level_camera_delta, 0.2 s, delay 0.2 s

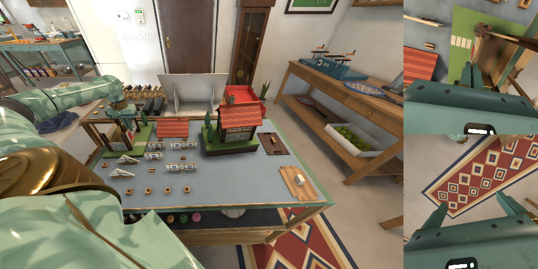R 476 293 -274, 1 100 0, 35 0 94, 110. L -357 423 520, 0 100 0, -100 0 -6, 3. Base. Head 39 42. Camera 537, 0 67 74, 100 0 0

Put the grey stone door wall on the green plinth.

R500500500 L500532500501500500497 B500500500
